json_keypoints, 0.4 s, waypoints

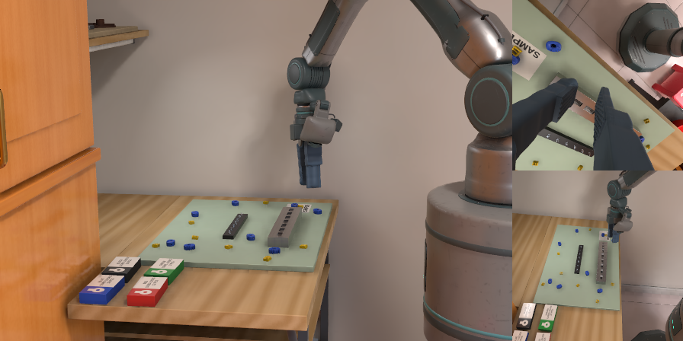R 511 -241 106, -10 14 -99, -67 73 17, 27. Base. Camera -234 1508 536, 44 -87 -21, -89 -45 -1
{"arm": {"points": [523.0, -257.7, 224.5, 526.4, -258.5, 102.2, 494.7, -224.0, 110.4]}, "base": [0.0, 0.0, 0.000]}

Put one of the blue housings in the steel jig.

{"arm": {"points": [525.8, -346.7, 170.8, 528.3, -343.7, 48.5, 492.0, -314.7, 57.7]}}
